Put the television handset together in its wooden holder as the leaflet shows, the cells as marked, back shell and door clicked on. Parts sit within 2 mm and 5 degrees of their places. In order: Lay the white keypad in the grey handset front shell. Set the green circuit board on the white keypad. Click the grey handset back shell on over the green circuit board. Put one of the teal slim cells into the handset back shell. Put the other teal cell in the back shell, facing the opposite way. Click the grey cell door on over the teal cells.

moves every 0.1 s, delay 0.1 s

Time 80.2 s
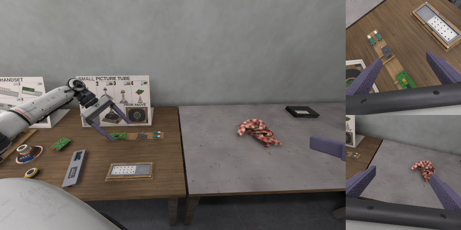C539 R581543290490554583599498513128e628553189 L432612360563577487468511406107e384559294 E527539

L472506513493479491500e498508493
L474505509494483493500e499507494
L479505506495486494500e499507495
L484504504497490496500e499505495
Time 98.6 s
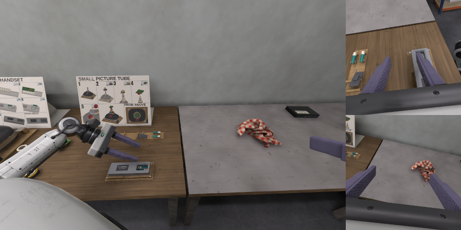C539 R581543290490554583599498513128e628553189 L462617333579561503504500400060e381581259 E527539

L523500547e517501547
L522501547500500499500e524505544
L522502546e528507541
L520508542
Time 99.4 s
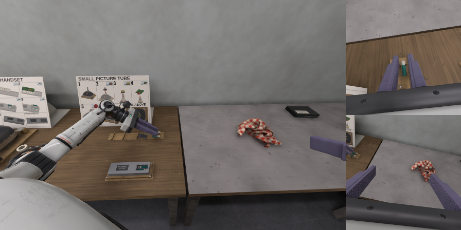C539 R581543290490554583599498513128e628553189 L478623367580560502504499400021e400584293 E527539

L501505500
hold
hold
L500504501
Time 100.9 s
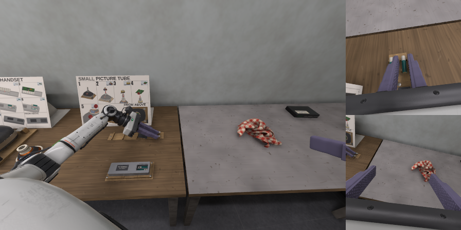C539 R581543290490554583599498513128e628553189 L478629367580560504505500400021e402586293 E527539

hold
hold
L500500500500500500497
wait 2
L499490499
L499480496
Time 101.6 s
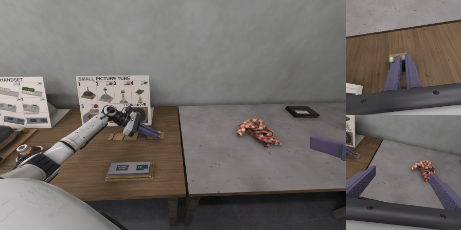C539 R581543290490554583599498513128e628553189 L478629367580560504505500400009e402586293 E527539

L497474486
L495474475
L493481464e474493473
L492491456500501499500e474496466
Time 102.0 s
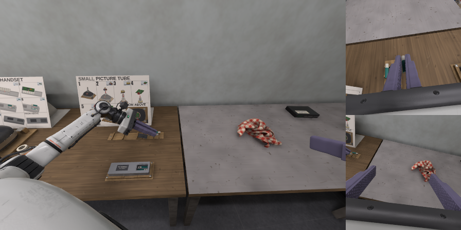C539 R581543290490554583599498513128e628553189 L476618359579561504505500400009e395582289 E527539

L491498453e475496462
L491500452e479497460
L490500452e484498457
L490501453e488500456
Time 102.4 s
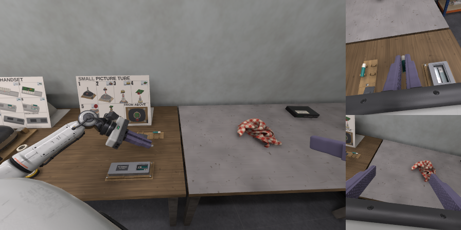C539 R581543290490554583599498513128e628553189 L472617336580560504505501400009e382580267 E527539

L491503456e493501457
L493506461
L495510472
L497512482
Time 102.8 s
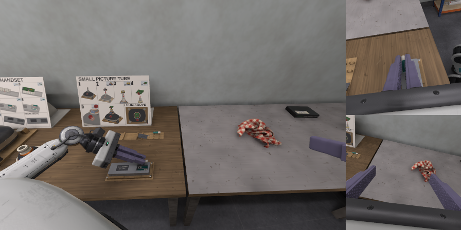C539 R581543290490554583599498513128e628553189 L469619320580560504505501400009e380581250 E527539

L498508492
L499503498
hold
hold
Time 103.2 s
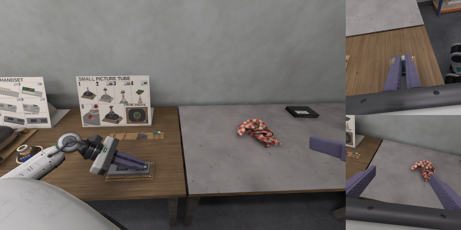C539 R581543290490554583599498513128e628553189 L469621318580560504505500400009e381581248 E527539

L500503500
L500506500
L500507500
L500505500
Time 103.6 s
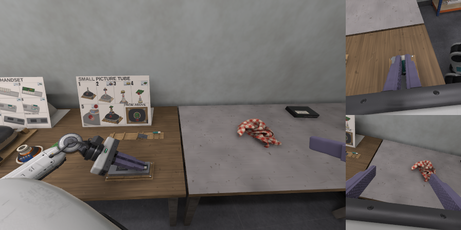C539 R581543290490554583599498513128e628553189 L469623318580560503504500400009e381582248 E527539

hold
L499501500500500500506
hold
L500500500
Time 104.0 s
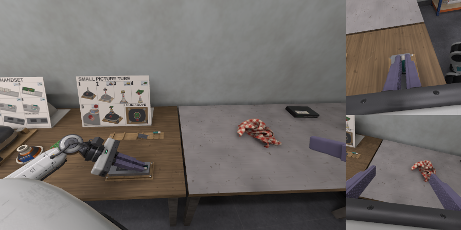C539 R581543290490554583599498513128e628553189 L468624318580560503504500400009e381582248 E527539

hold
hold
hold
hold
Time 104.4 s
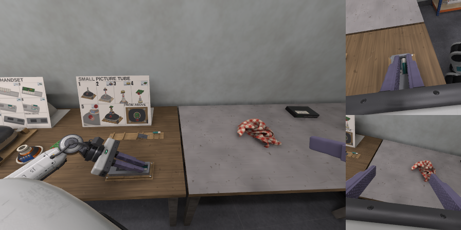C539 R581543290490554583599498513128e628553189 L469624318580560503504500400015e381582248 E527539

L501490505500496501540
L502482512500491503540
L504485521499484507521
L505491529498477509500
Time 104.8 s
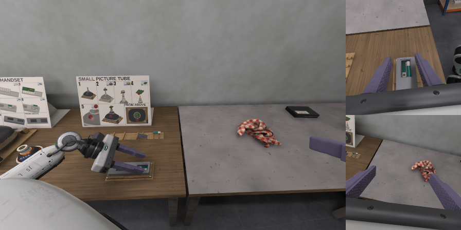C539 R581543290490554583599498513128e628553189 L469619321577563511514500401055e380581248 E527539

L506495535497474509500
L506498537497473508500e506504531
L506500538496472508500e512510538
L505500538494471508500e518512545
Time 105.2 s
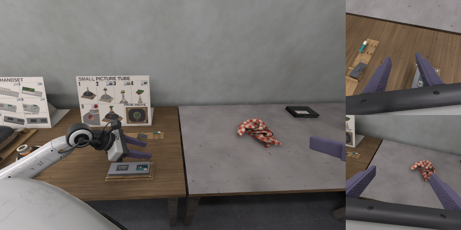C539 R581543290490554583599498513128e628553189 L472617338556575536555500416057e381581263 E527539

L504500539494471507500e526513549
L503501539493472507500e535516549
L504501538492472506500e544518548
L504500538492472505500e550515545
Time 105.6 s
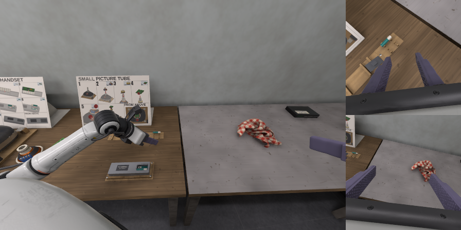C539 R581543290490554583599498513128e628553189 L473618353532583545582500442057e391585279 E527539

L505500537492472504500e551509542
L505502536491473503500e544496541
L504507534491474502500e535486538
L503512530492477502500e528484531
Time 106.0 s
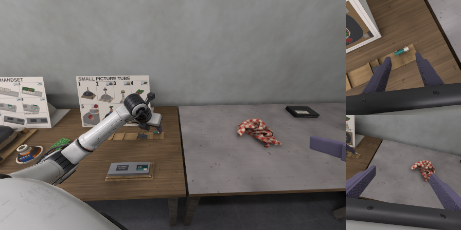C539 R581543290490554583599498513128e628553189 L475619369509591542598500481057e412589298 E527539

L502518520495484501500e516488518
L501520510498491500500e504493507
L500513504e498497502
L500504501500499499500
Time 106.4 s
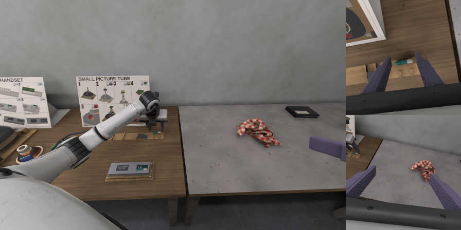C539 R581543290490554583599498513128e628553189 L476627377498593536600501502057e420583308 E527539

L500500500500500499500
hold
L500501500
L500505500
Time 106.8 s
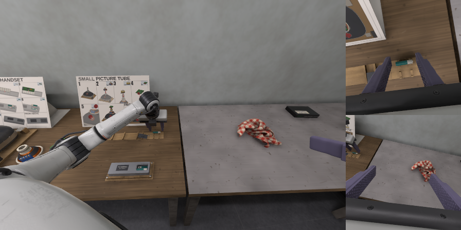C539 R581543290490554583599498513128e628553189 L476627377499593536600500502057e419583308 E527539

L500508500500499500500
L500508500500498500500
L500506501500498500500
L500504501
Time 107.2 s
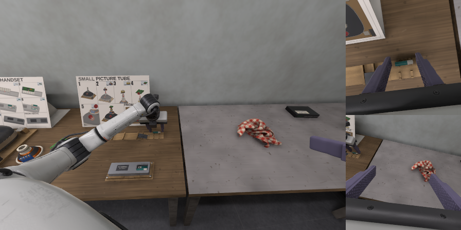C539 R581543290490554583599498513128e628553189 L475630377498593536600500504057e419584307 E527539

hold
hold
L500500500500500500479
hold
hold
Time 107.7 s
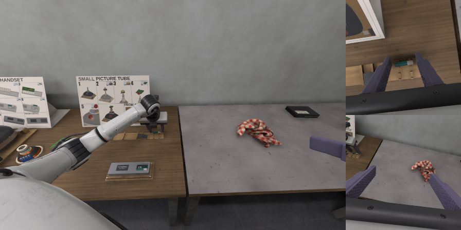C539 R581543290490554583599498513128e628553189 L475631377498593536600500505057e420584307 E527539

hold
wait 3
L500499500500500500490
hold
L500500500
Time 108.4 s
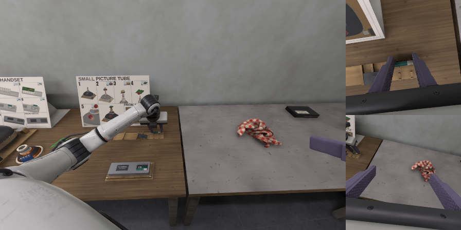C539 R581543290490554583599498513128e628553189 L476631377498593536600500505043e420584307 E527539

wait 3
L500488498500503500500
L500477495500509500500
L500474490500518500500
L500479485500526500500
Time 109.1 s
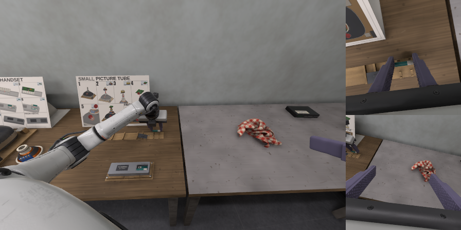C539 R581543290490554583599498513128e628553189 L476624376502593536600500495043e416581307 E527539

L499486481499531500500
L499491480499532500500
L500495479499533499500
L500498478500533499500e476490489
